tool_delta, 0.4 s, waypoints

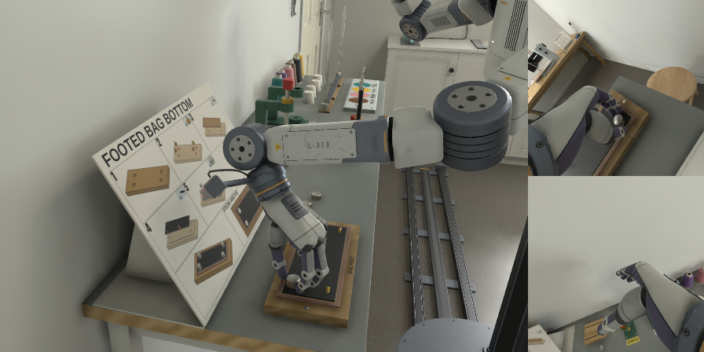R 118 56 1393, -53 57 -62, -71 11 70, 96, tips 15 -12 123, 21 106 124, 4 106 125, -13 107 122, -28 104 102. L 55 472 612, 0 100 0, -77 0 63, 25, tips 15 -27 124, 24 -66 126, 6 -67 125, -10 -40 66, -21 -39 60. Base. Camera 515, 1 43 90, 100 -2 0

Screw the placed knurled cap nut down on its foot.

R500500500500500500500 L500500500500500508492t500495500i500505500m500504500r500500499l500500500 B500500500
